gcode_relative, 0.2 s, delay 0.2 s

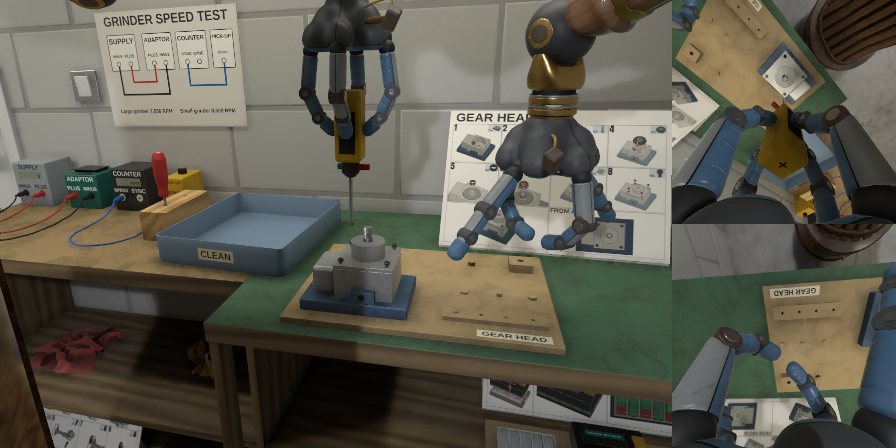R 582 -317 984, 0 0 -100, 64 77 0, 19, tips 0 -19 163, 146 0 157, 0 19 163, -146 0 157. L 566 -35 1149, 0 0 -100, -99 -17 0, 36, tips 0 27 178, 27 0 178, 0 -28 178, -28 0 178. Base. Camera -123 -333 1251, 85 41 -33, 42 -91 -4

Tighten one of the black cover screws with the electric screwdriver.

T1 G91 G1 X0.0 Y0.0 Z0.0 A0.0 B0.0 C0.0 S18.7
T2 G91 G1 X-0.4 Y-0.4 Z-8.2 A0.0 B0.0 C0.0 S20.5
